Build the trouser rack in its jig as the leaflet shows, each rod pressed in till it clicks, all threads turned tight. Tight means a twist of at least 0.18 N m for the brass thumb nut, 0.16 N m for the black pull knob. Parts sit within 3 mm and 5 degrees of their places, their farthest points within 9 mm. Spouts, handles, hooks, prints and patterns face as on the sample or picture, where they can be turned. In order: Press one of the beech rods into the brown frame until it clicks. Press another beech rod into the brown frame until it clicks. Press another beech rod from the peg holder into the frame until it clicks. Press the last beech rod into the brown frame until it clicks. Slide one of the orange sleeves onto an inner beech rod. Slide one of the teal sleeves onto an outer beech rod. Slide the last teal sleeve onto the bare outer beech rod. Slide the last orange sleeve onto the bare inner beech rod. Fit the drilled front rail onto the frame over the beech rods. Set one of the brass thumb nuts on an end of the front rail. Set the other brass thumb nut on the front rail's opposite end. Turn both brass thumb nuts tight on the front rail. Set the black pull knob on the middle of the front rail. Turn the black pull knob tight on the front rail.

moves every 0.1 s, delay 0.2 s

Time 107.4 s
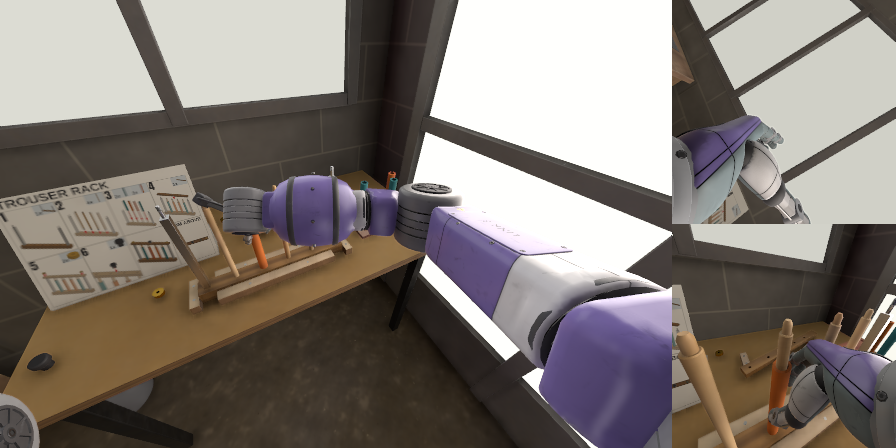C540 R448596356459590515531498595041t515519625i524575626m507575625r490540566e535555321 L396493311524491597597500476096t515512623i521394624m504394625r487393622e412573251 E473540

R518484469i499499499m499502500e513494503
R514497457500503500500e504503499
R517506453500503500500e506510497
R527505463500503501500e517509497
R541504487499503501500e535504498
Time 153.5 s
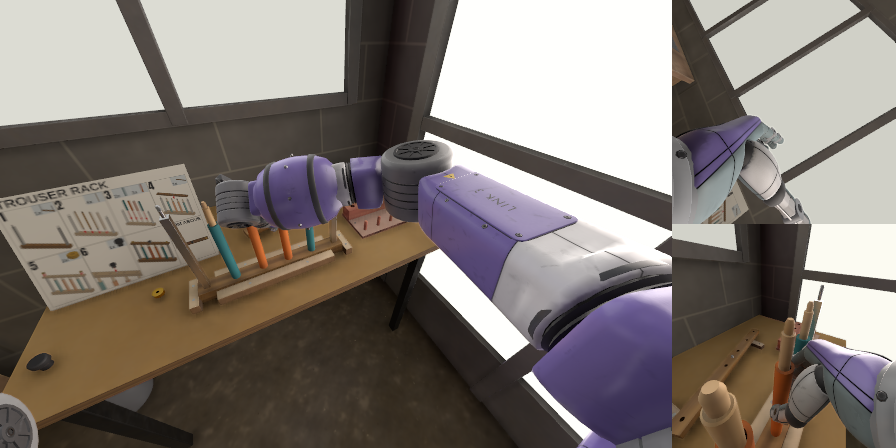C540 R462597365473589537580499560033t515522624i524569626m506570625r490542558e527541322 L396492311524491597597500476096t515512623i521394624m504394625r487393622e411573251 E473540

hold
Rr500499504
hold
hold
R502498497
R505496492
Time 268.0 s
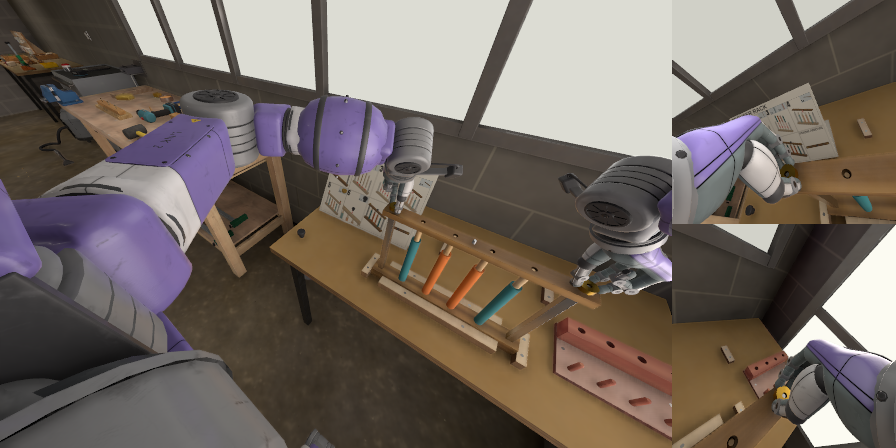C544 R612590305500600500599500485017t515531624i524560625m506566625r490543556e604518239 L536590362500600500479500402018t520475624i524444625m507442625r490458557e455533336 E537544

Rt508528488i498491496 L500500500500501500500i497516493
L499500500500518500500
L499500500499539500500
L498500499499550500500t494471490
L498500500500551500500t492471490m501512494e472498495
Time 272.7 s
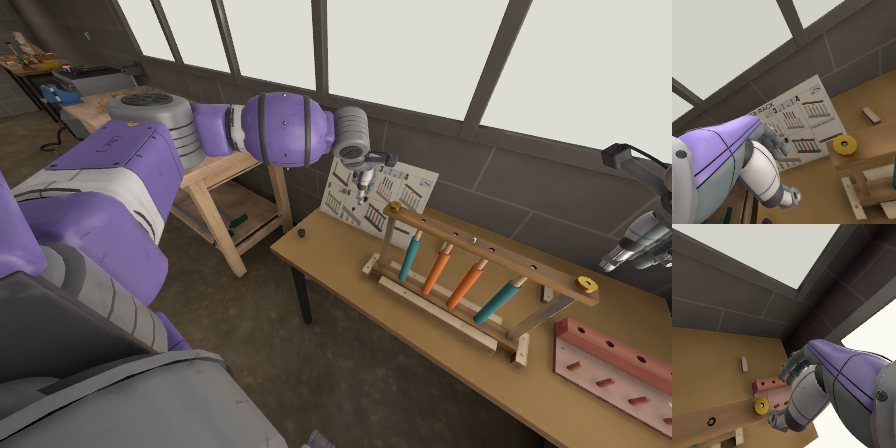C544 R613573305500600500597500523045t515517624i524576625m506576626r490540566e607509227 L515592374500600500468500405050t515486624i524421625m506420625r490460566e434534332 E537544

L461534523500484500500
L461535523500484501500
L462534522501485501500
L462535522501484500500
L463534522500484500500e501508499
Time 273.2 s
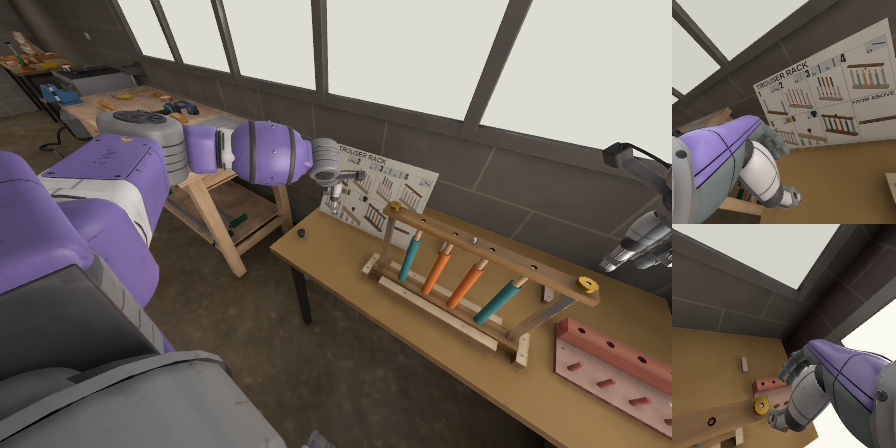C544 R613573305500600500597500523045t515517624i524576625m506576626r490540566e607509227 L492611387500600500499500400050t515486624i524421625m506420625r490460566e428540329 E537544

L462534523500484500500
L463533523501485500500
L462535522501485500500
L465536521501486500500
L470538518500488500500
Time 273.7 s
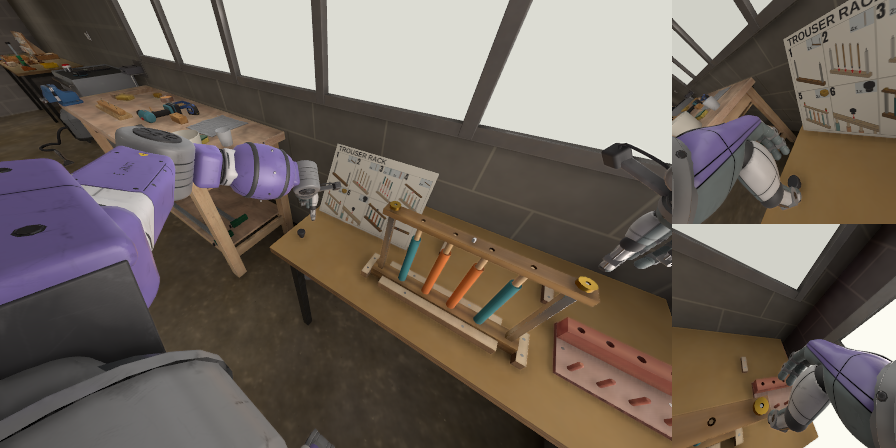C544 R613573305500600500597500523045t515517624i524576625m506576626r490540566e607509227 L475628398500600500524500403050t515486624i524421625m506420625r490460566e429545329 E537544

L478540512500491501500
L488536507501495501500
L495529503501498500500e518515500
L499520501e513510500
L501509500
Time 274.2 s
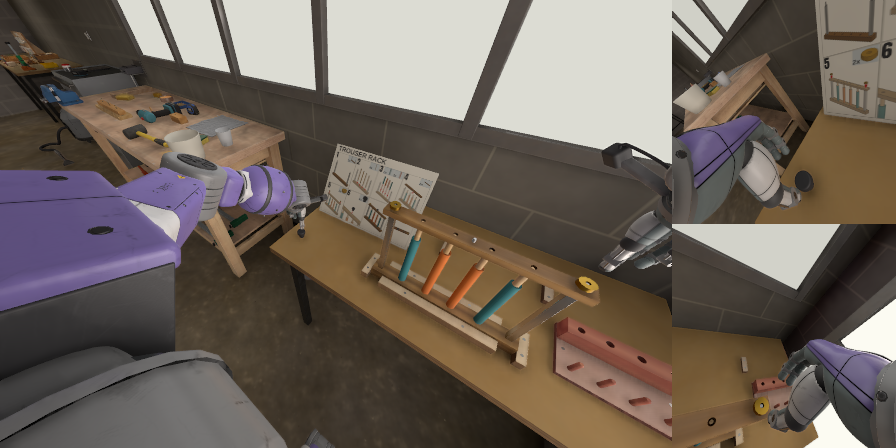C544 R613573305500600500597500523045t515517624i524576625m506576626r490540566e607509227 L463647404500600500540500408050t515486624i524421625m506420625r490460566e437555329 E537544

L500504499
hold
hold
hold
L501508500
L501516500t500496500i500503500m500502500
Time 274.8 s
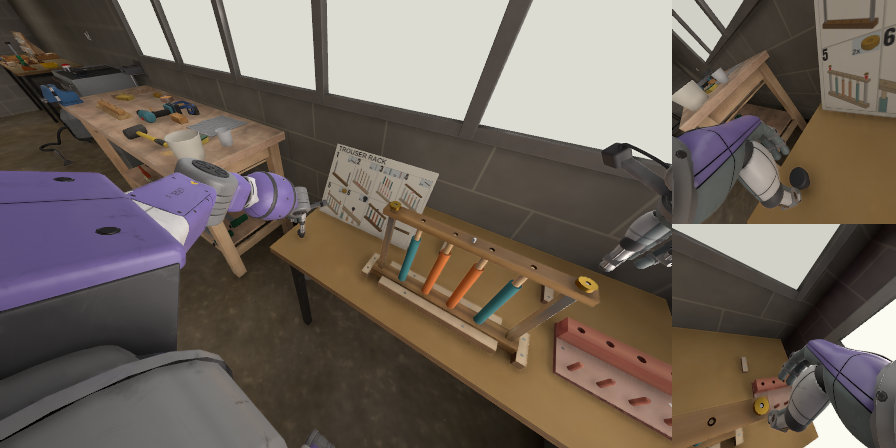C544 R613573305500600500597500523045t515517624i524576625m506576626r490540566e607509227 L463651405500600500540500408050t515486624i524421625m506420625r490460566e440558330 E537544

L501518500i500505500m500505500
L501514501t500499500i500501500m500500501
L500512500t500494500i500502500m500502500
L500510500t500499500m500502500
L500506500t500496499i500503499m500503499
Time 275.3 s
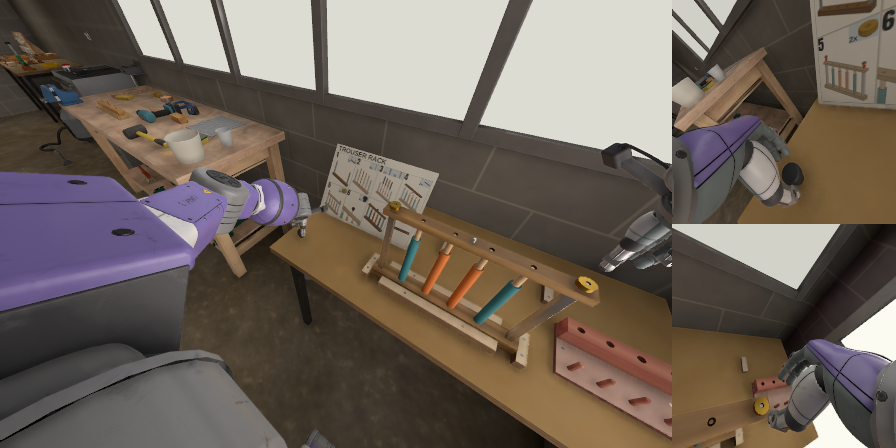C544 R613573305500600500597500523045t515517624i524576625m506576626r490540566e607509227 L463657405500600500540500408044t515483624i524424625m506423625r490460566e445563329 E537544

Lt500501500i500501500m500501500
hold
Lt500499500i500501500m500502500
Lt500496500i500504500m500505500
Li500504500
Lt500496500i500504500m500505500
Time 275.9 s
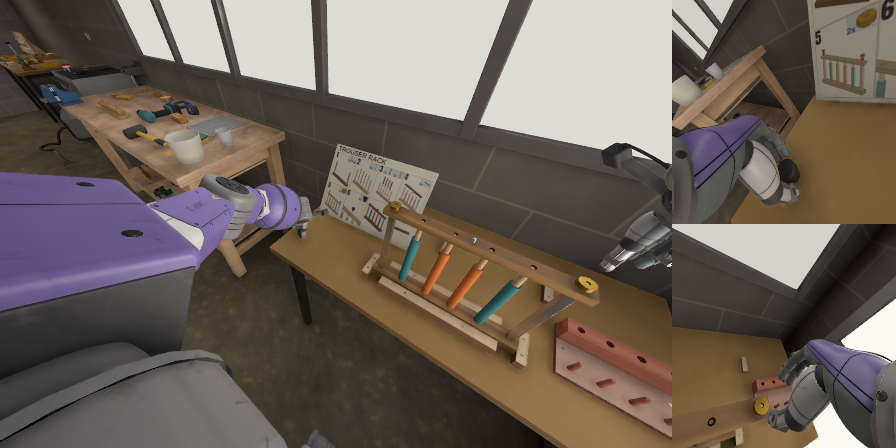C544 R613573305500600500597500523045t515517624i524576625m506576626r490540566e607509227 L463660405500600500540500408038t515480624i524426625m506426625r490460566e447565328 E537544

Lt500496500i500504500m500505500
Li500504500m500505500
Lt499496500i500504500m500505500
Lt499501500i500504500m500499500
Lt500499500i500499500m500501500
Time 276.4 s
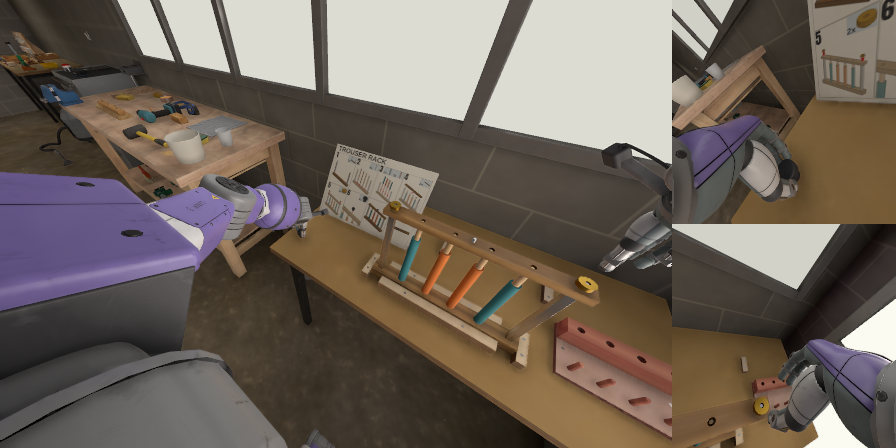C544 R613573305500600500597500523045t515517624i524576625m506576626r490540566e607509227 L463660405500600500540500408027t516475624i524433625m506433625r490460566e447565328 E537544

Lt501493499i500501500m500503499
Lt501487497i499503499m500506498r500500497
Lt501489497i499505499
Lt501489498i499506499m500507498r500500497
Lr500500497
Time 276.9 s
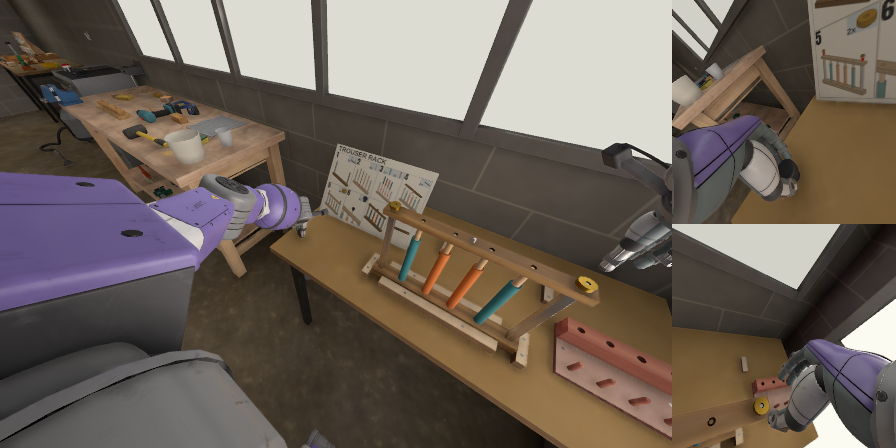C544 R613573305500600500597500523045t515517624i524576625m506576626r490540566e607509227 L463660405500600500540500408025t515473624i524433625m506434625r490460564e447565328 E537544

Lt500489498
Lt501488497r500500497
Lr500499497
R500500499 Lt501487497i500506498
R501500492503499501500 Lr500499498
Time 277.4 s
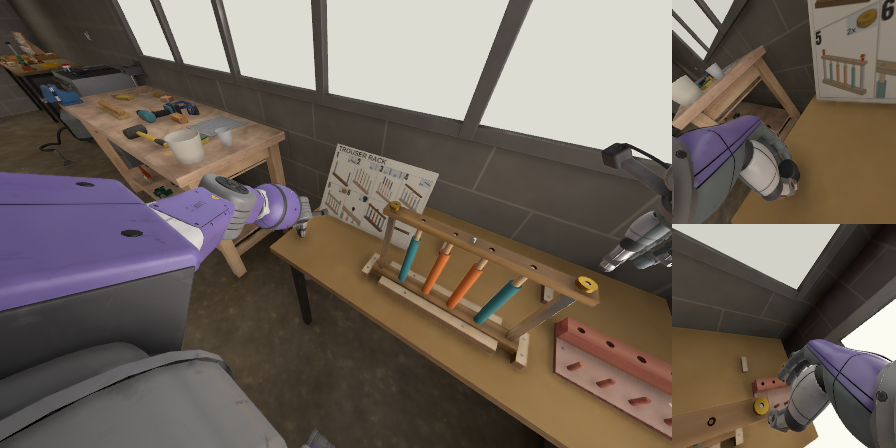C544 R613573305500600500597500523045t515517624i524576625m506576626r490540566e607509227 L463660405500600500540500408024t516474625i523434626m506434626r490459560e447565328 E537544

R502500484506499502500 Li499506498r500499498
R504500473510500502500 Lt501486496m500507497
R504500465513500503500e512507446 Lr500499499
R504500461514500504500 Li499507498
R504500464513500503500
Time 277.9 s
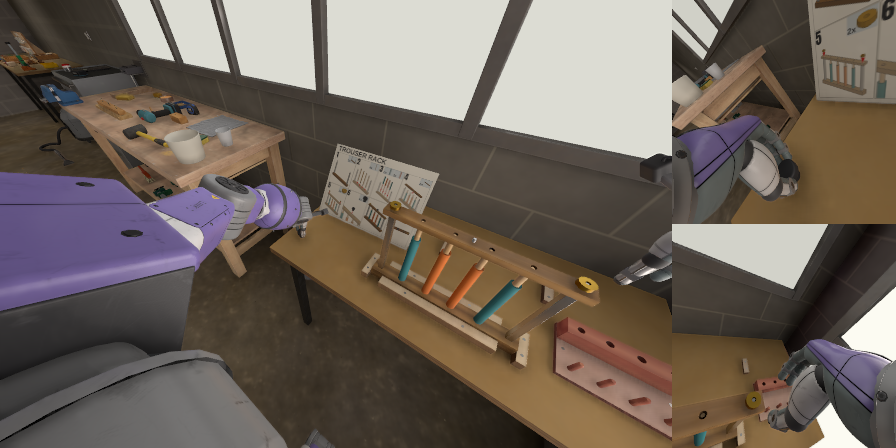C544 R614573295497599513597500523045t515517624i524576625m506576626r490540566e611511211 L463660405500600500540500408024t516473624i524434625m506434625r490458556e447565328 E537544

R503502472510500503500 Lt501485496m499508497
R502501481507500502500
R500500491
R500500497
R500500500500500500500
